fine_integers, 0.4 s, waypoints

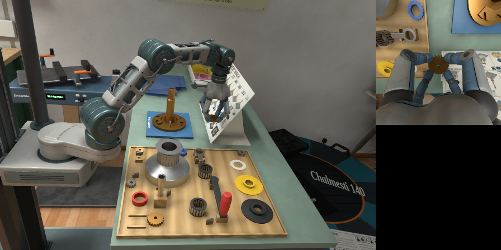R 628 184 998, 0 0 -100, 70 71 0, 44, tips 0 -31 157, 32 0 157, 0 32 157, -31 0 157. Base. Camera 374 -851 1550, 13 86 -50, 99 -9 10
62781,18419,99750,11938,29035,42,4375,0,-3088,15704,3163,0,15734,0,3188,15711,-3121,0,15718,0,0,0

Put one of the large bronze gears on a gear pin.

58525,32729,99961,11925,29053,38,2956,0,-1863,15252,1201,0,14916,0,1344,15018,-1341,0,14953,21,0,-2
